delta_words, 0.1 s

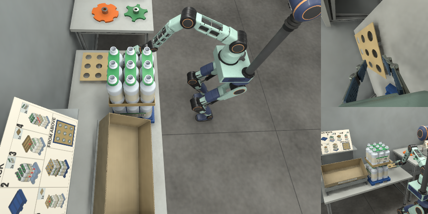R -191 1241 946, -82 57 -6, 57 82 5, 55. Base. Camera 1941, 8 91 41, 100 -9 0

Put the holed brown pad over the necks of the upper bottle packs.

R left 3 down 7 near 1 tipleft 2 close 19 B500500500
